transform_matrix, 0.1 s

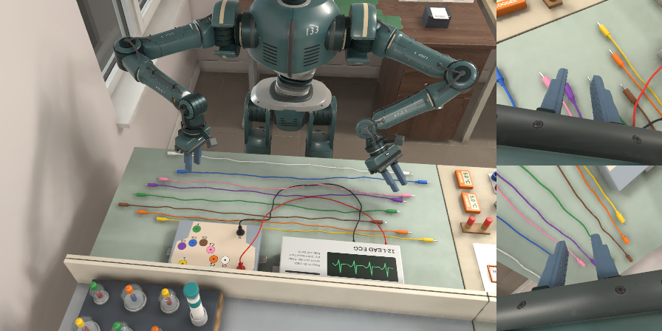R 443 -273 179, 14 -11 -98, 88 -44 18, 31. L 385 365 82, 53 57 -63, 73 -69 -1, 31. Base. Camera 1301 48 1145, -66 -12 -74, -13 99 -4
right matrix: 0.448 0.883 0.141 0.443 0.893 -0.436 -0.113 -0.273 -0.038 0.176 -0.984 0.179; gripper: 0.031
left matrix: 0.437 0.728 0.528 0.385 0.459 -0.685 0.565 0.365 0.773 -0.005 -0.634 0.082; gripper: 0.031
base: 0.000 0.000 0.000

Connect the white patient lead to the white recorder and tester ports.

right matrix: 0.366 0.928 0.073 0.389 0.900 -0.333 -0.280 -0.308 -0.235 0.168 -0.957 0.162
left matrix: 0.357 0.836 0.417 0.353 0.524 -0.549 0.652 0.373 0.774 -0.014 -0.634 0.078
